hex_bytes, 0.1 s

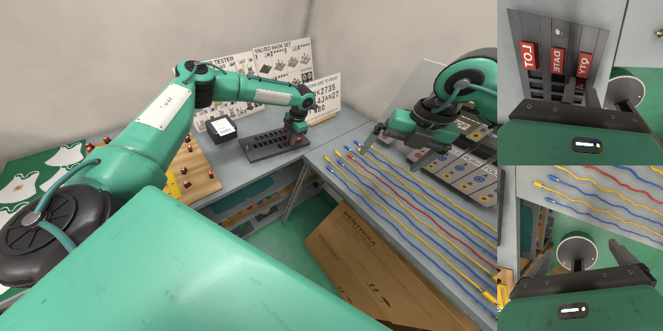R 372 332 292, 0 100 0, 87 0 -49, 110. L 193 522 568, 0 100 -1, 38 -1 -93, 19. Base. Head 29 51. Camera 564, 0 78 63, 100 0 0

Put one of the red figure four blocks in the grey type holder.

8008008008008008000008027FB817800800800FFF800800800800800
